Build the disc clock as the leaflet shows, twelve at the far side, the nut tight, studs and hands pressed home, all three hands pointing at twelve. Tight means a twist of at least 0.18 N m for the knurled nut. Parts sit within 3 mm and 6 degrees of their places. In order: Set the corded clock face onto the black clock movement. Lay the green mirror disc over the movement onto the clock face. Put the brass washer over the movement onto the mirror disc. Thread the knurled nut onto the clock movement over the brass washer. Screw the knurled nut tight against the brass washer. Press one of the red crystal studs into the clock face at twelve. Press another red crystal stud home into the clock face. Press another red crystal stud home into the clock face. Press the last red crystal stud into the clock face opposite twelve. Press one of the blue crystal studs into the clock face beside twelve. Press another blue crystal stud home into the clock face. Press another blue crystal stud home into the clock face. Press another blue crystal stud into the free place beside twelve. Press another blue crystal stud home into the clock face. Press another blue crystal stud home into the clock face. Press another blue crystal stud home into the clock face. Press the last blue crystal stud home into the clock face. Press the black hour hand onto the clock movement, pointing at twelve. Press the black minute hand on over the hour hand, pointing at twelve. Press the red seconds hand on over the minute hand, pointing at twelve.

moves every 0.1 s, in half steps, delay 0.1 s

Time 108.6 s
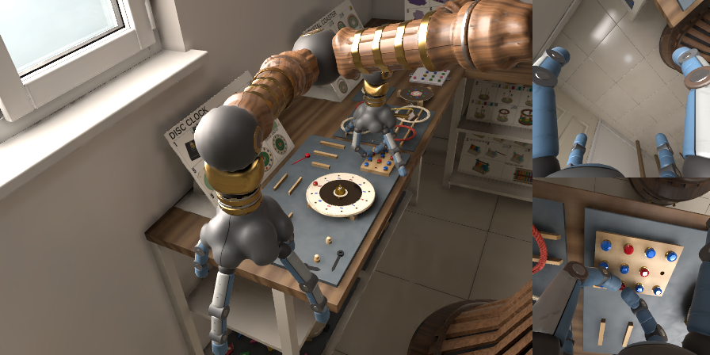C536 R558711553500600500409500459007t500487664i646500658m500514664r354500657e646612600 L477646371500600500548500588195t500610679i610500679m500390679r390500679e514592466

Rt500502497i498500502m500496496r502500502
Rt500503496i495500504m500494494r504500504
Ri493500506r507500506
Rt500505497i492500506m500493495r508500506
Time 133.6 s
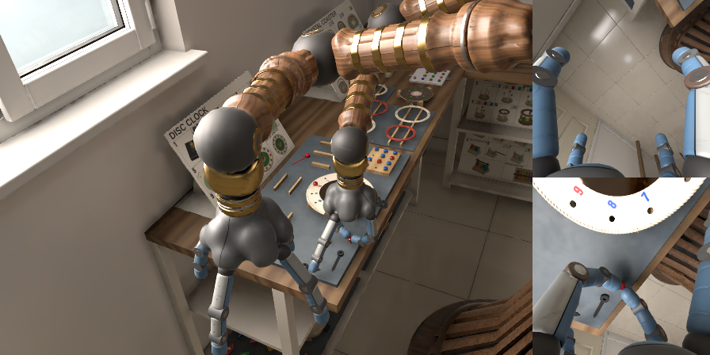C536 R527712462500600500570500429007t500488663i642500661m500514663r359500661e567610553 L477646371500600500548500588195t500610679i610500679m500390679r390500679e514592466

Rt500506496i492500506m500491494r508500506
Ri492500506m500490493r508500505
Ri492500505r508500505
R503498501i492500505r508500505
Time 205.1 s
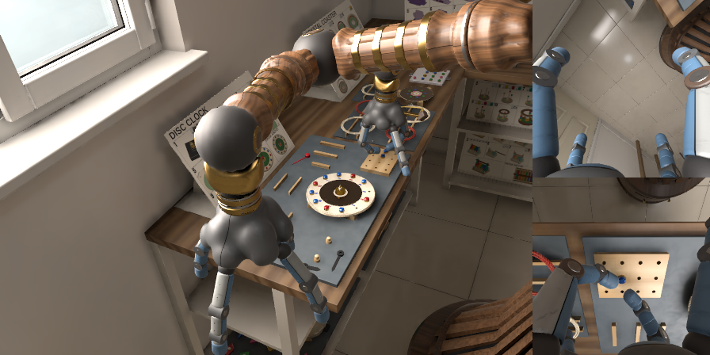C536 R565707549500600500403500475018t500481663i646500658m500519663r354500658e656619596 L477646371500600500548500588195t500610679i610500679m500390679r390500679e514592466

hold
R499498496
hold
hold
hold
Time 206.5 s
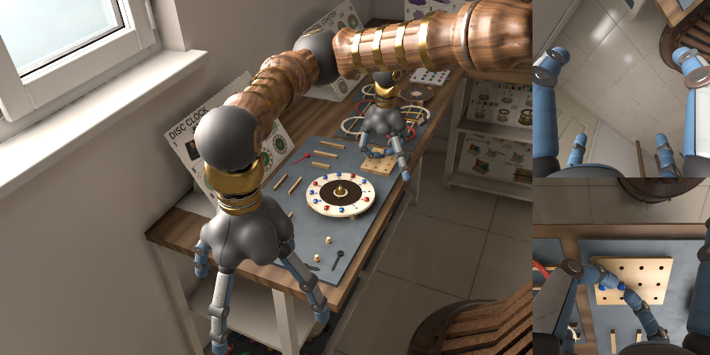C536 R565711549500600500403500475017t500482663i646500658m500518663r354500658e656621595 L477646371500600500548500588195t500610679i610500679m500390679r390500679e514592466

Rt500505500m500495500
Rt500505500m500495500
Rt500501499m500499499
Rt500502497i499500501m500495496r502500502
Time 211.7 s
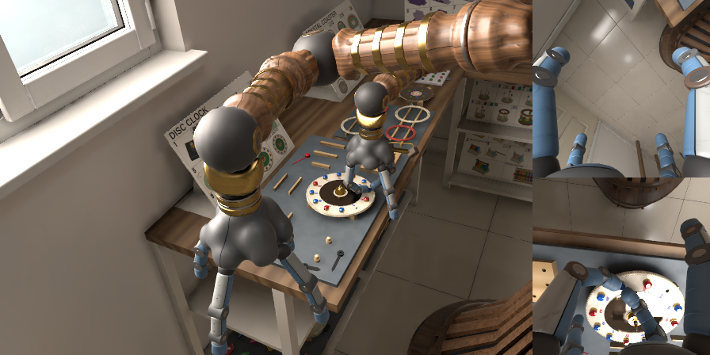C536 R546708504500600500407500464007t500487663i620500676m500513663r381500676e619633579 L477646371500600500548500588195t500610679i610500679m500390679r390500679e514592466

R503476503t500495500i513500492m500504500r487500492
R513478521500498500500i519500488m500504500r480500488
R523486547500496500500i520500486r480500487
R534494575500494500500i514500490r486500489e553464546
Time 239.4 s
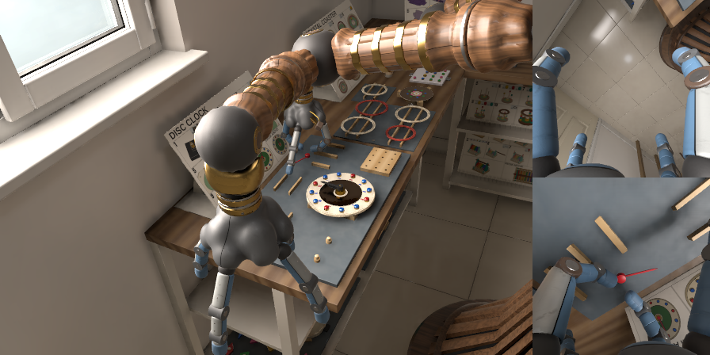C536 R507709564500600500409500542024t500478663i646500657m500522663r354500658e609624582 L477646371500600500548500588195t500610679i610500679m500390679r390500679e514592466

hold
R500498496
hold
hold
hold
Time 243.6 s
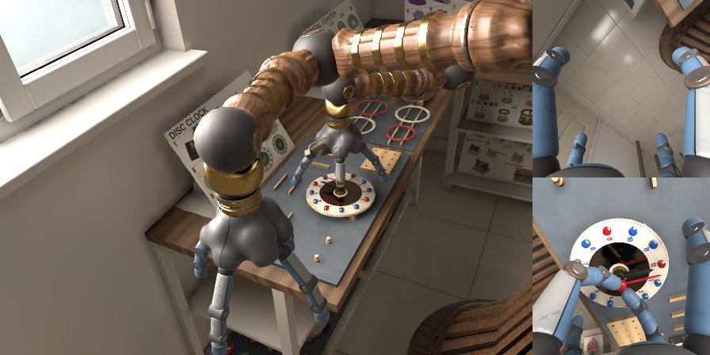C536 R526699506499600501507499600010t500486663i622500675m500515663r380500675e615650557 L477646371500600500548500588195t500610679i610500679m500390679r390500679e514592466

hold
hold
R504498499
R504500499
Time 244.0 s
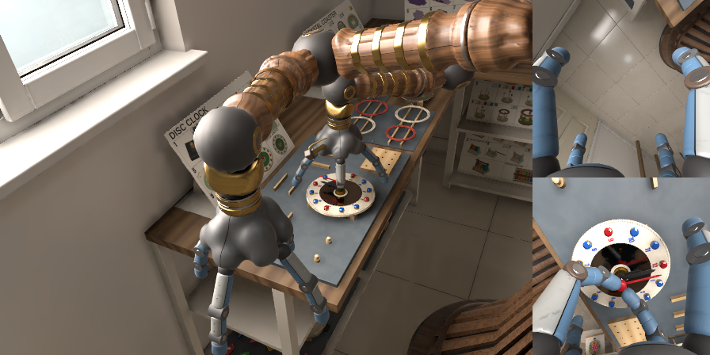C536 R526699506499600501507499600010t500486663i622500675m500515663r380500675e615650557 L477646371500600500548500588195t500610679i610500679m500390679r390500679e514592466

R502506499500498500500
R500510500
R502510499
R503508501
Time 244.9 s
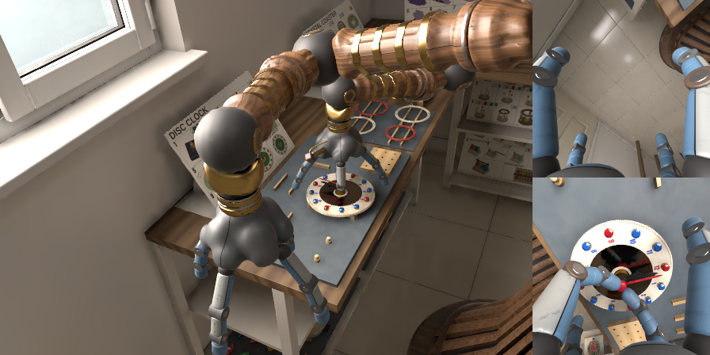C536 R526701506499600501506499600010t500486663i622500675m500515662r380500675e615650556 L477646371500600500548500588195t500610679i610500679m500390679r390500679e514592466

R500500500
R502500499
R503500497
R506500498
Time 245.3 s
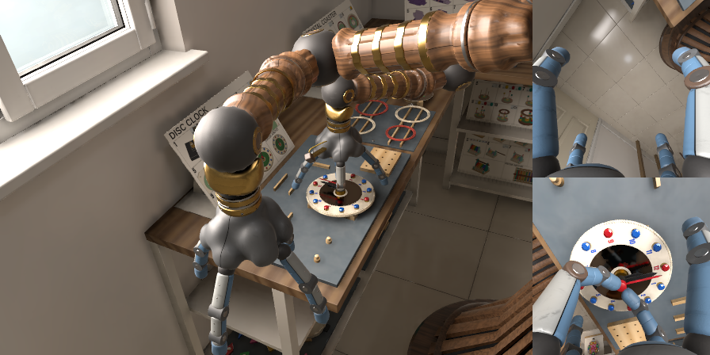C536 R526701506499600501507499600010t500486663i622500675m499515663r380500675e615650556 L477646371500600500548500588195t500610679i610500679m500390679r390500679e514592466

hold
hold
R504500500
hold
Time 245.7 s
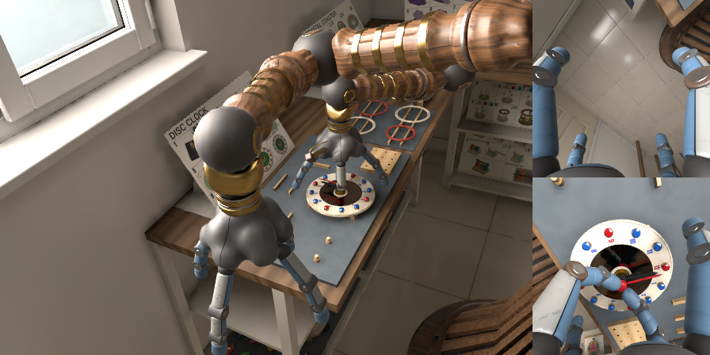C536 R526701506499600501507499600010t500486663i622500675m500515663r380500675e615650556 L477646371500600500548500588195t500610679i610500679m500390679r390500679e514592466

R503500501
R501500502
hold
R500498500
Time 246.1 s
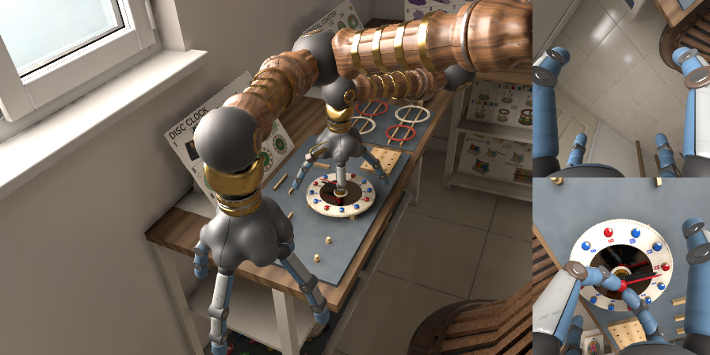C536 R526701506499600501506499600010t500486663i622500675m500515663r380500675e616650556 L477646371500600500548500588195t500610679i610500679m500390679r390500679e514592466

hold
R502500499
Rt500504497m500495498
hold
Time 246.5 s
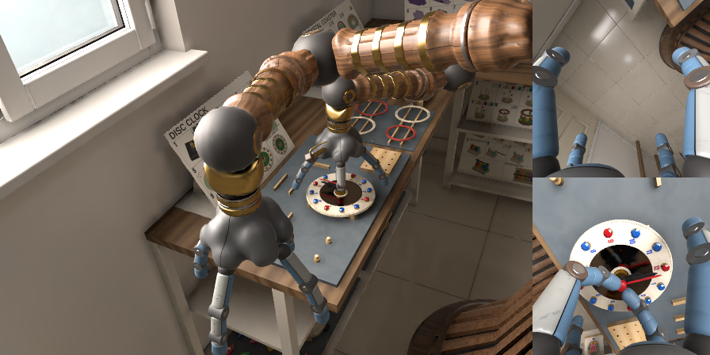C536 R526701506499600501507499600010t500486663i622500675m500515663r380500675e615650556 L477646371500600500548500588195t500610679i610500679m500390679r390500679e514592466

hold
hold
hold
hold
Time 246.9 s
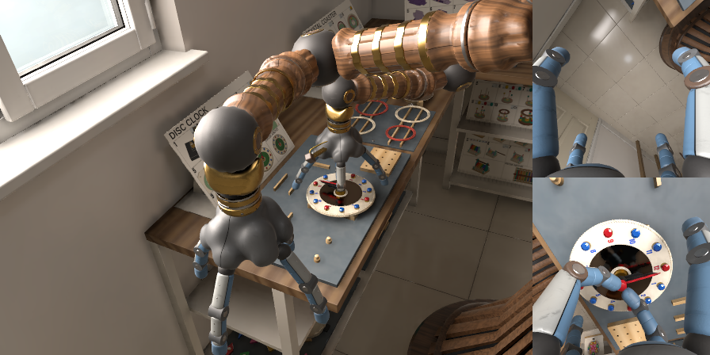C536 R526701506499600501507499600010t500486663i622500675m499516664r380500675e616650556 L477646371500600500548500588195t500610679i610500679m500390679r390500679e514592466

R503500501
hold
Rm501494496
hold
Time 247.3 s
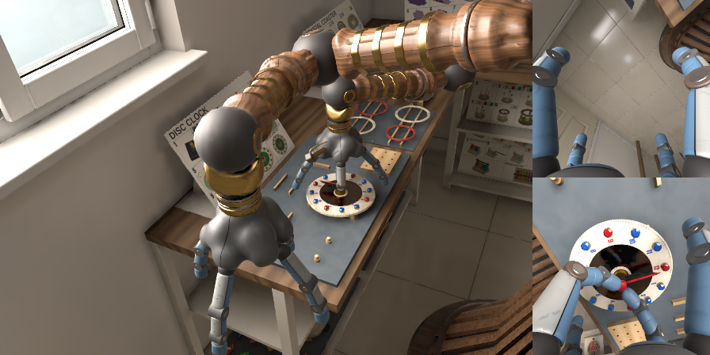C536 R526701506499600501506499600010t500486663i622500675m499516664r380500675e616650556 L477646371500600500548500588195t500610679i610500679m500390679r390500679e514592466

hold
R502504499
R502508499
R503510501
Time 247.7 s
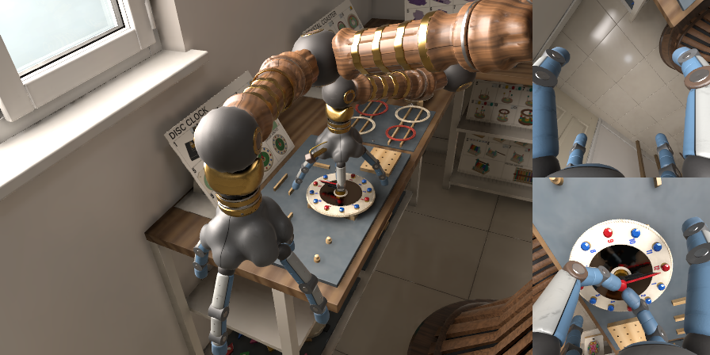C536 R526701506499600501507499600010t500486663i622500675m500516663r380500675e616651556 L477646371500600500548500588195t500610679i610500679m500390679r390500679e514592466

R503512501
R502512499
hold
hold
R502504499t500502500m500497499e500498506
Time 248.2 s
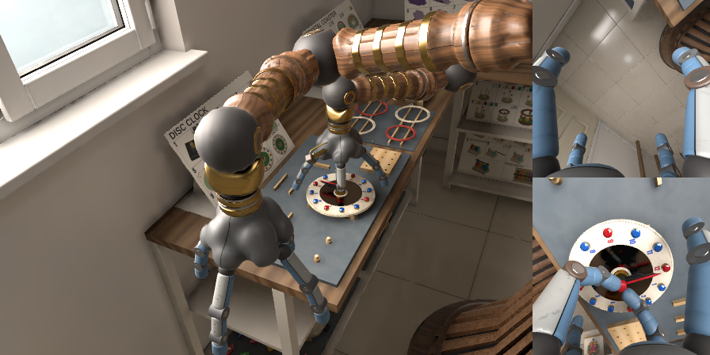C536 R526702506499600501507499600010t500486662i622500675m500516662r380500675e616651556 L477646371500600500548500588195t500610679i610500679m500390679r390500679e514592466

R502500499t500500501m500499500e499496507
R502498499t500499500m500501500
R502496499t500500499m500500499
R503484501t500499499m500501500
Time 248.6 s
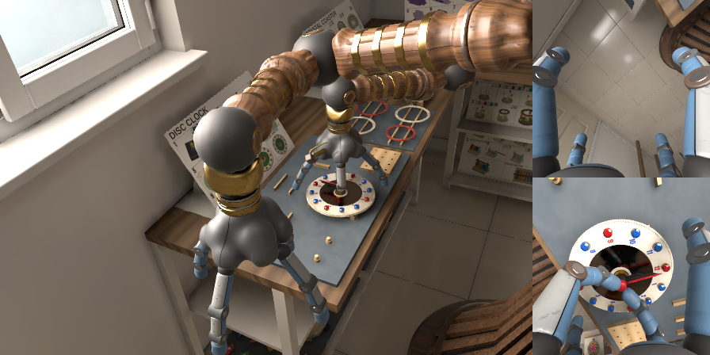C536 R526702506499600501507499600011t500485662i622500675m500516663r380500675e615650557 L477646371500600500548500588195t500610679i610500679m500390679r390500679e514592466

R504468500t500495500i508500495m500505500r492500495e486478523
R506454498t500489501i515500490m500511501r485500491e474456547
R507440497t500484501i516500489m500515501r481500488e464438560
R509418494t500484504i515500490m500518506r484500489e452418569
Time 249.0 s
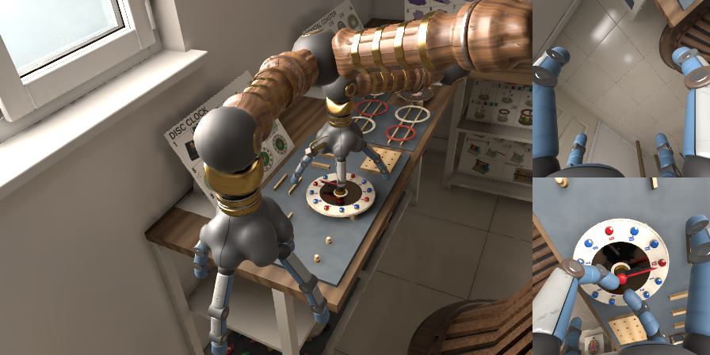C536 R526696506499600501507499600020t500480662i628500671m500520662r373500671e613646562 L477646371500600500548500588195t500610679i610500679m500390679r390500679e514592466

R514402492t500484510i510500492m500516509r490500492e445400572
R530408484i507500494m500510508r494500495e452398567
R543428474497498497500t500493506e462406556
R545460473t500499501r498500498e480444532
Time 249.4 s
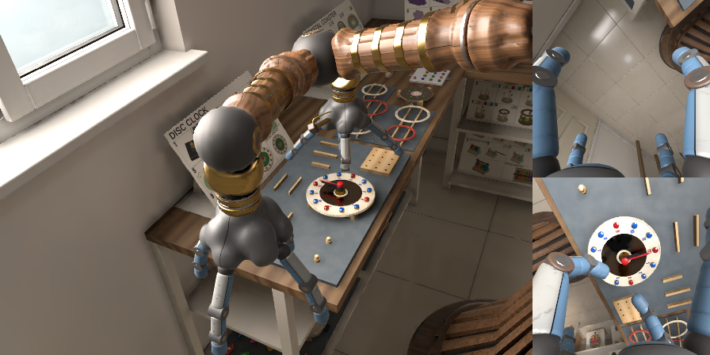C536 R530677504498600501507499600060t500460671i643500660m500539671r357500659e603626576 L477646371500600500548500588195t500610679i610500679m500390679r390500679e514592466

R537486479t500497502i501500499r499500499e497484510
R521498487499500498500t500501499
hold
hold
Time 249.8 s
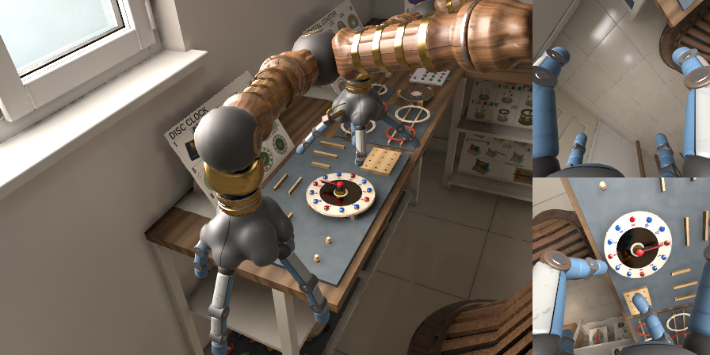C536 R537672500499600500506500600064t500457674i645500658m500541672r355500658e600619580 L477646371500600500548500588195t500610679i610500679m500390679r390500679e514592466

hold
hold
hold
hold
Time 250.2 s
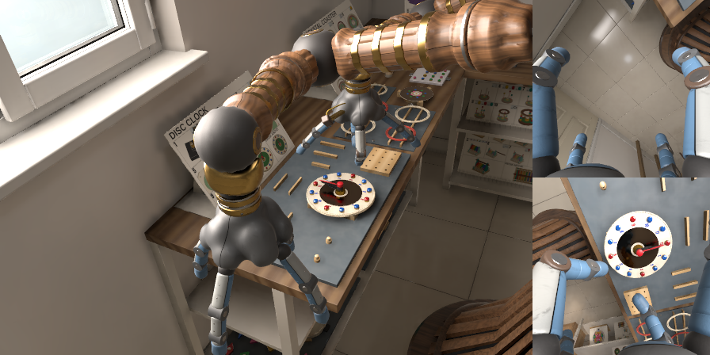C536 R537672500500600500506500600062t500459672i645500657m500541672r354500657e600619580 L477646371500600500548500588195t500610679i610500679m500390679r390500679e514592466

hold
hold
hold
hold
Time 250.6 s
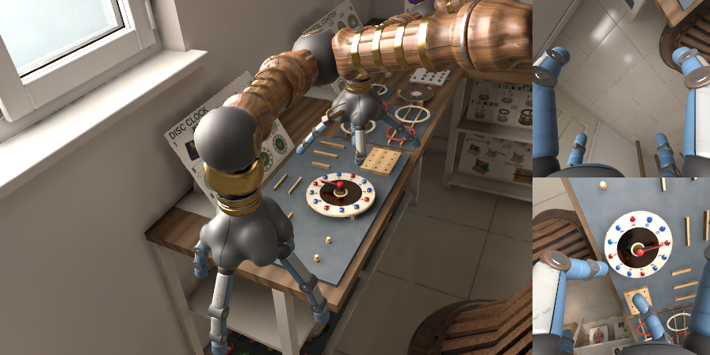C536 R537672500500600500506500600062t500459672i645500657m500541672r354500657e600619580 L477646371500600500548500588195t500610679i610500679m500390679r390500679e514592466

hold
hold
hold
hold
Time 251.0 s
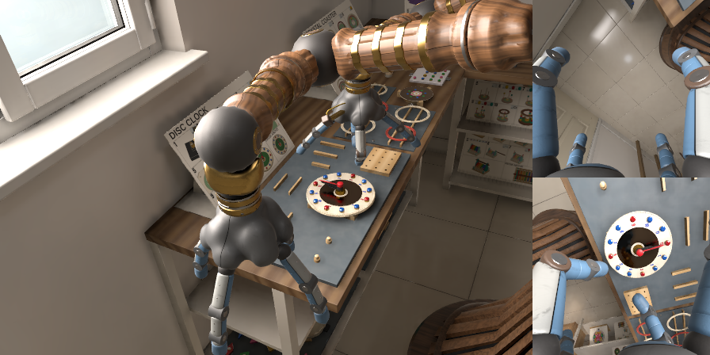C536 R537672500500600500506500600062t500459672i645500657m500541672r354500657e600619580 L477646371500600500548500588195t500610679i610500679m500390679r390500679e514592466

done
